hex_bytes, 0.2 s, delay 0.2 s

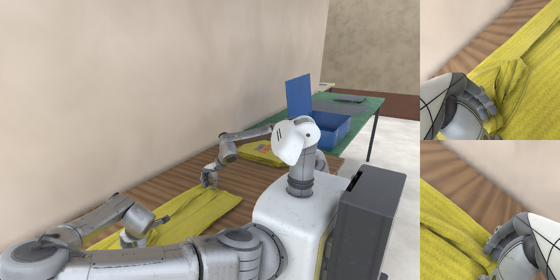R -17 713 1188, 1 100 0, -77 1 64, 33, tips 15 26 134, 25 75 135, 7 75 135, -11 76 131. L -263 707 731, 5 100 -4, 65 -6 -76, 32, tips 15 -26 134, 25 -75 135, 6 -75 135, -11 -75 132. Base. Camera 741, -1 36 93, 100 2 0

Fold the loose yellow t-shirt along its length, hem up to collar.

80275E80D80D7E6800BD67F078E81C81283781080081F81080084780081088E80D800800800B0E800800800800800800800800800800800800800800800
